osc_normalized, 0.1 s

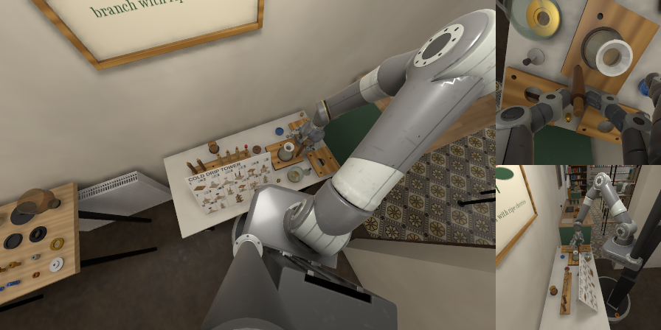R 502 1 188, 0 0 -100, 56 83 0, 15, tips 0 -21 175, 30 95 177, 0 18 178, -30 95 176. Base. Head 17 69. Camera -6 173 995, 35 10 -93, 29 -96 0

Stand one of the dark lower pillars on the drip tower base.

[-0.003, -0.001, -0.013, 0.000, 0.000, 0.000, 0.99, 0.000, 0.000, 0.000, 0.000, 0.000, 0.000, 0.000, 0.000, 0.000, 0.000, 0.000, 0.000, 0.000, 0.000, 0.000, 0.000, 0.000]
